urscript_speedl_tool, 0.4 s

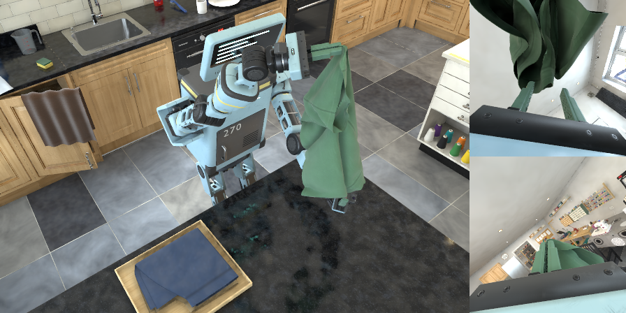R 235 480 882, 98 -20 -8, 4 49 -87, 3. L 335 991 854, -9 -85 -52, -32 51 -80, 52. Base. Camera 2229, -3 69 72, 100 4 0

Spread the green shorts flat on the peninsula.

speedl(in_tool([0.000, 0.000, 0.000, 0.00, 0.00, 0.00]), a=5) # right
rq_move(252) # right
speedl(in_tool([-0.006, -0.004, 0.061, 0.00, 0.00, 0.00]), a=5) # left
rq_move(135) # left
set_base([0.000, 0.000, 0.000])
